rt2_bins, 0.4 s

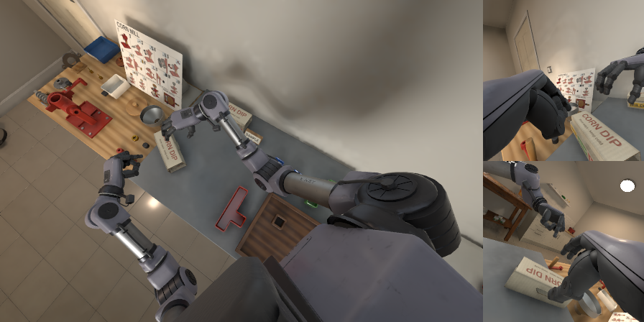R 597 -33 986, 18 48 -86, 30 80 52, 73, tips 15 3 124, 24 91 125, 5 91 125, -15 90 121, -37 88 109. L 610 131 1004, 34 -65 -68, -79 20 -58, 0, tips 21 -44 80, 20 -47 124, 5 -43 75, -11 -40 66, -27 -38 59. Base. Camera 199 -34 1584, 24 -20 -95, -65 -76 0

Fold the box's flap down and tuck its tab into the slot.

0 124 124 136 130 127 127 61 128 128 128 128 128 128 128 128 128 128 128 128 128 128 128 128 128 128 128 128 128 255 128 128 128 128 128 128 128 128 128 128 128 128 128 128 128 128 128 128
